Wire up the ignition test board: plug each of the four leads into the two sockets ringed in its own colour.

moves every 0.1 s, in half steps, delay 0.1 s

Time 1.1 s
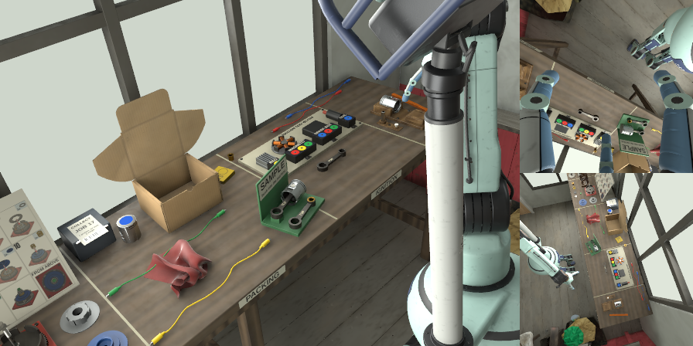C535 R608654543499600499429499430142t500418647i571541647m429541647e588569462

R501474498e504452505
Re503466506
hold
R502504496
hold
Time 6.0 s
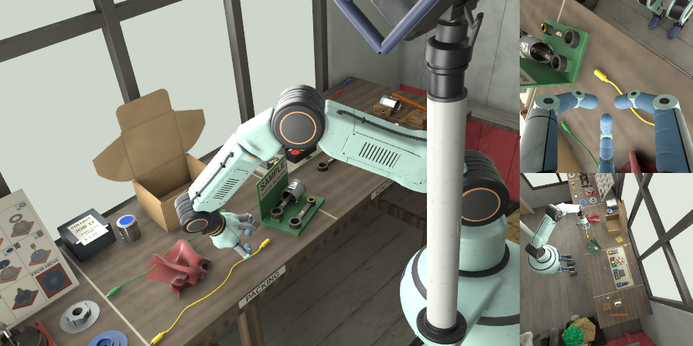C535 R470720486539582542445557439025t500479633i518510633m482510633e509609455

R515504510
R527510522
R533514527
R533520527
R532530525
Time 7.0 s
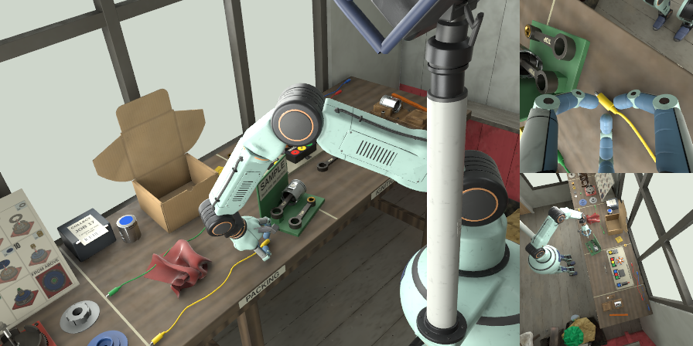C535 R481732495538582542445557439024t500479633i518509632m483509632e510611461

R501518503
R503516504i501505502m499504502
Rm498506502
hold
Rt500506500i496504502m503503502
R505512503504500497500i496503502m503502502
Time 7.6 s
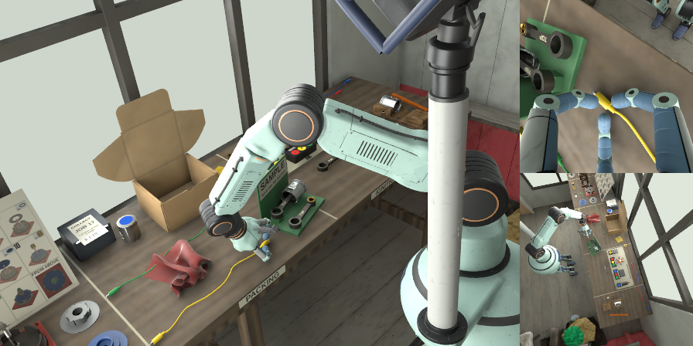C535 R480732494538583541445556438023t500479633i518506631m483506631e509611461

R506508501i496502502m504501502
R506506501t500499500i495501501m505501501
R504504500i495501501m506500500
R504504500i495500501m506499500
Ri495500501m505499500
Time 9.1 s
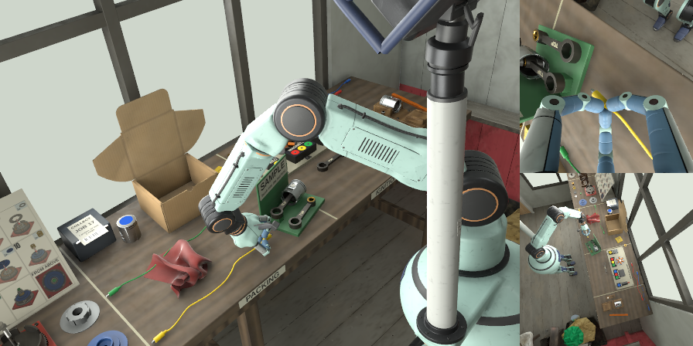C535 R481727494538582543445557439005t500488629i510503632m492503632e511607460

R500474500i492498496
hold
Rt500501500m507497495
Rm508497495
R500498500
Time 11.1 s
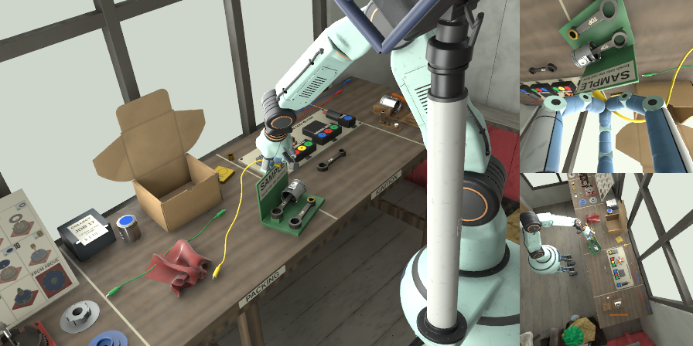C535 R492681524487588545401486498004t500489630i509503633m492503633e557567464

R512492520502506508500
R504496509
hold
R498500499500500500500
R500500500
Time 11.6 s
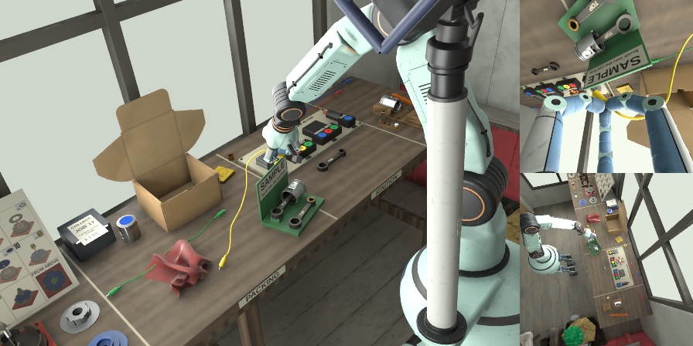C535 R495679530483587547402479503004t500489630i509503633m492503633e560566464

B501500500
B507498500
B519496500
B532493500
B544490500
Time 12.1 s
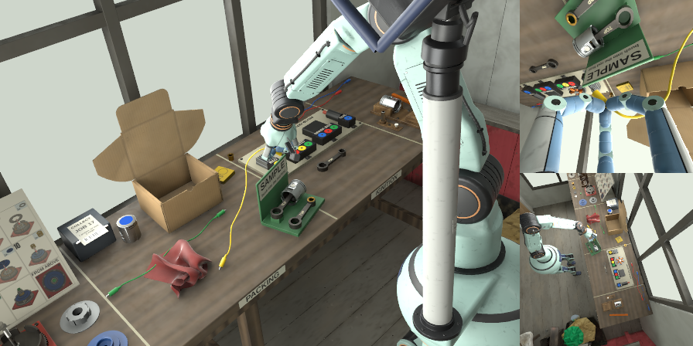C535 R493678533482586547402478503004t500489630i509503633m492503633e558566467

B552487499
B558486499
B559486500
B559487500
B554488500
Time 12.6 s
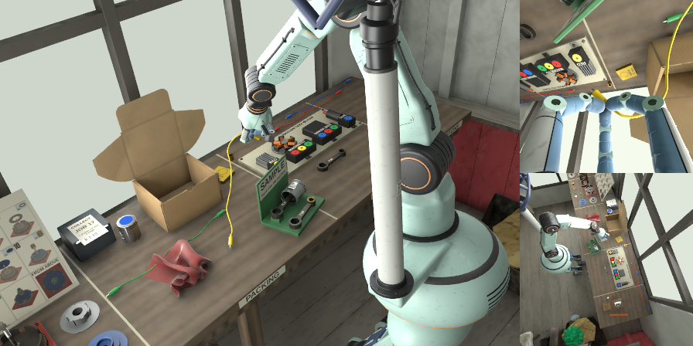C535 R477679560483587547402479503004t500489630i509503633m492503633e543566492

B545489500
B535491500
B522495499
B510498500
hold
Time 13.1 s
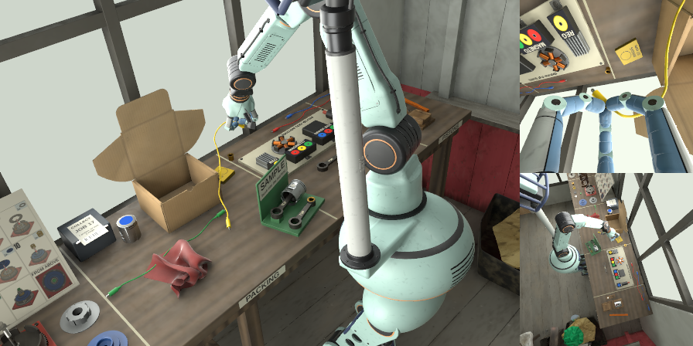C535 R466679579483587546402479504004t500489630i509503633m492503633e531566512

hold
hold
hold
hold
hold
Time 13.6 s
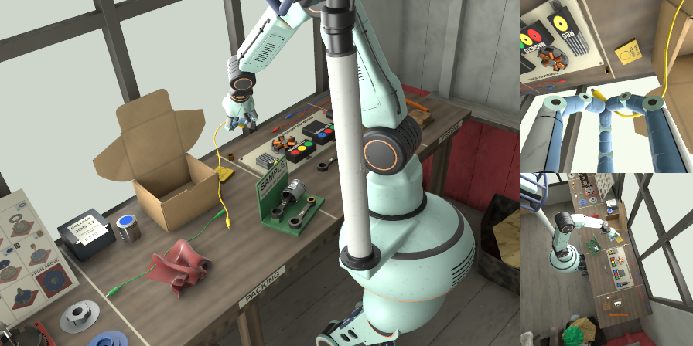C535 R466679578483587547402479503004t500489630i509503633m492503633e531566512

hold
R504496509501502503500
R511492522503504504500
R524486539504506509500
R535480556505510516500
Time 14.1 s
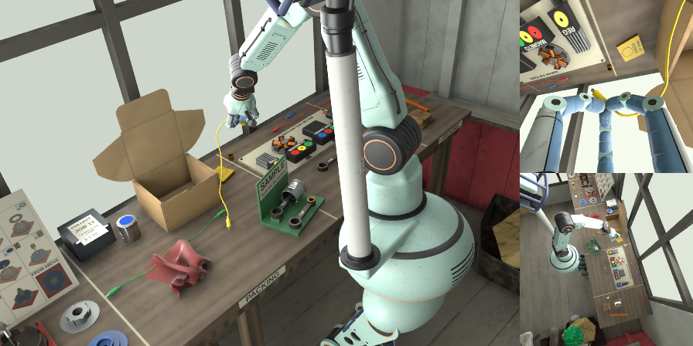C535 R467678581482586548403476505004t500489630i509503633m492503633e532566513

R549476573505512523500
R559474580505514528500
R560474574503514527500
R556478560503512524500
R552482547503510524500
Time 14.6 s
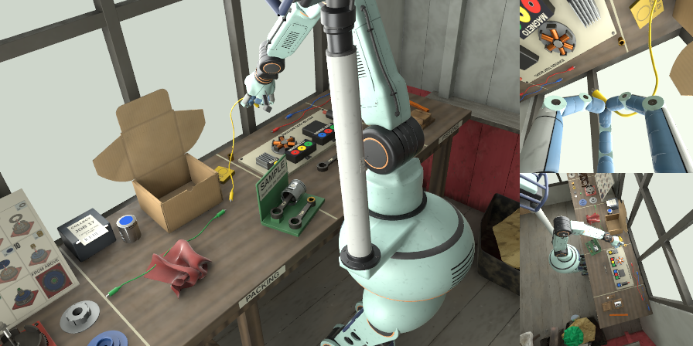C535 R481671600469578554412455515004t500489630i509503633m492503633e540564515

R548486538501508523500
R551492532497504521500
R558498527494502524500
R566512518490498526500
R570532506486494529500
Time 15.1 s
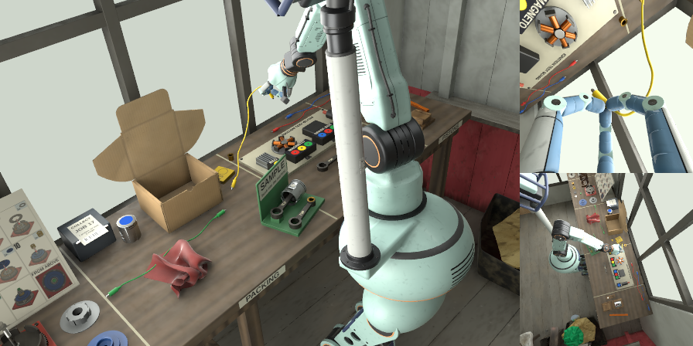C535 R493669609456572554424438520004t500489630i509503633m492503633e546563517

R568554492482488529500
R569576479479480530500
R562588470485474524500
R555590466496472511500
R541588472501476503500
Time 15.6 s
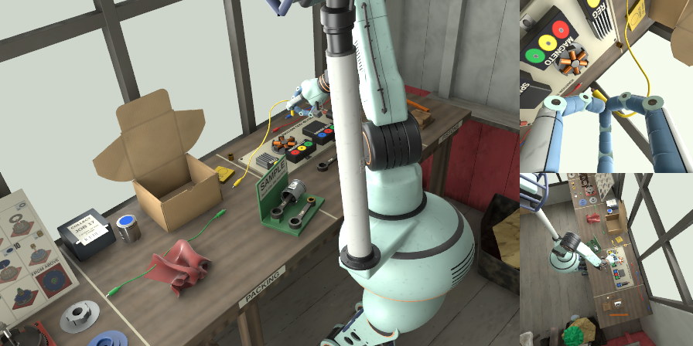C535 R512687604431564533439423520004t500489630i509503633m492503633e553570536

R519582486498486499500
R505572496495492497500
R501564498492496498500
R500550500494500499500
R500532500496500500500
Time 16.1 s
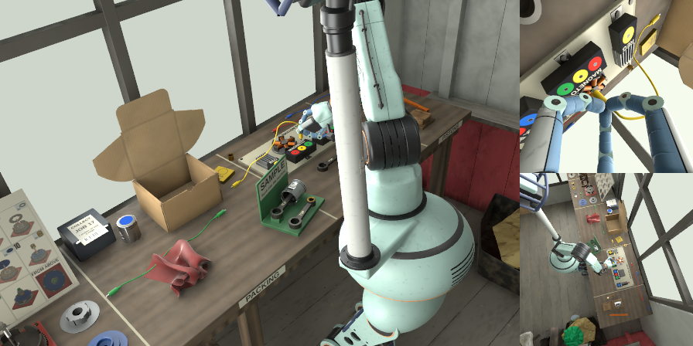C535 R516707600427565524437424516004t500489630i509503633m492503633e557584554

R500518500
R500506500498500499500
hold
R500500500
hold
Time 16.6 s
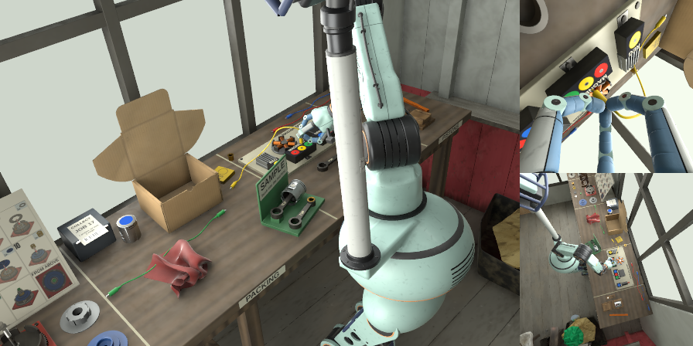C535 R516710600428565522437424518004t500489630i509503633m492503633e557587557

hold
hold
R506506494496502498500
R510512490495504497500
R504514497496504498500
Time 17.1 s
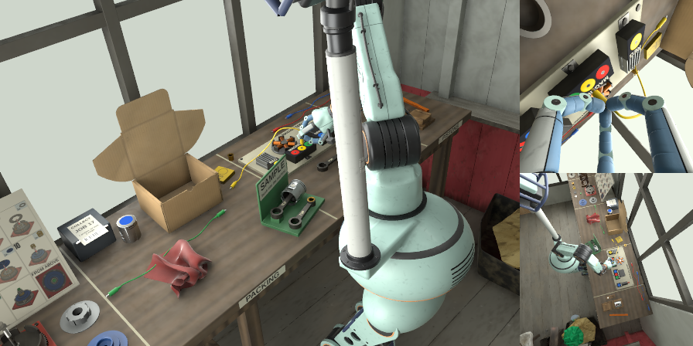C535 R517711600428566522437425519004t500489630i509503633m492503633e557587557

R496510507
R491508511
R491508511
R497510505
R500510500
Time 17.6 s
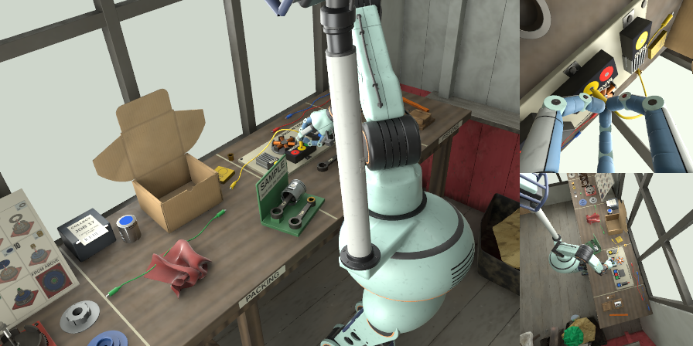C535 R516714601429567522437426521004t500489630i509503633m492503633e556589559

R504510497
R504510497m509496494
Ri491497495
hold
hold
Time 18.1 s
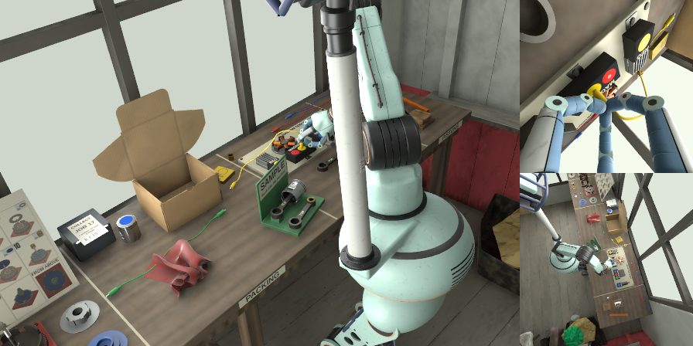C535 R517715601429567522437425521003t500490630i509504633m491503633e556590560

R500510500t500503499i488495492m512495492
R500514500t500504498i487494491m513494491
R500516500
R497516501
R500512500i486494491m514494491
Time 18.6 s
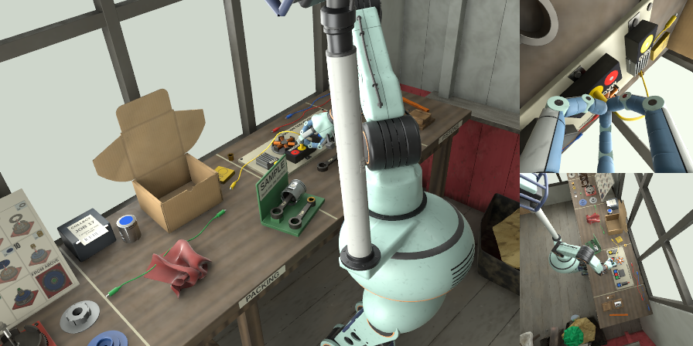C535 R517716601429567523437425521002t500492629i509504633m491504633e556591561

R500514500
Rt500502499
Rm514493490
Rt500502499
Rm514492490
R497510501
R497502501
